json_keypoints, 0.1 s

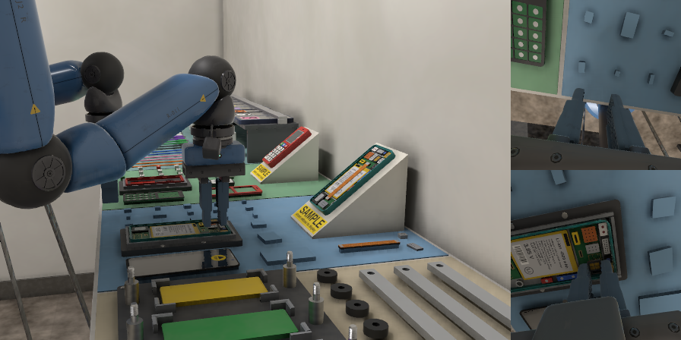R 356 -15 35, 0 0 -100, 100 2 0, 15. L 187 162 39, 0 0 -100, 1 -100 0, 30. Base. Camera 224 -891 314, 22 95 -22, 97 -23 0
{"right": {"points": [356.0, -14.8, 154.6, 338.4, -15.2, 34.6, 373.1, -14.7, 34.6]}, "left": {"points": [186.5, 162.6, 159.0, 186.9, 137.1, 39.1, 186.3, 187.1, 38.9]}, "base": [0.0, 0.0, 0.000]}

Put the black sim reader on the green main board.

{"right": {"points": [356.6, -14.8, 153.4, 346.3, -15.2, 33.4, 366.3, -14.9, 33.4]}, "left": {"points": [186.2, 162.6, 159.2, 186.6, 137.1, 39.3, 186.0, 187.1, 39.1]}, "base": [0.0, 0.2, 0.000]}
